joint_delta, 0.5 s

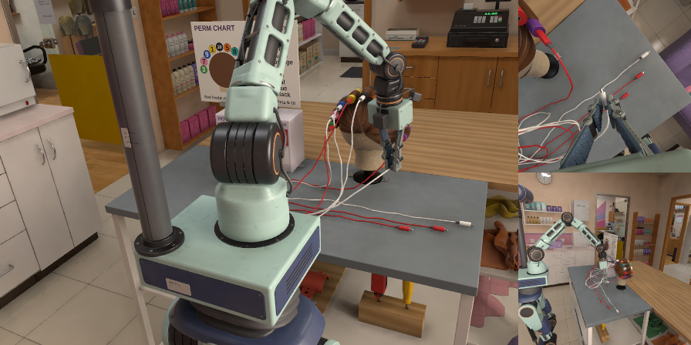R joints -14 40 -39 102 37 40 -20, 552 -145 175, 15 -6 -99, -39 -92 0, 12. Torso joints 427. Base. Camera -581 -360 702, 79 44 -43, 45 -89 -8

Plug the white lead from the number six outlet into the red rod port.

R545506558393458570372495
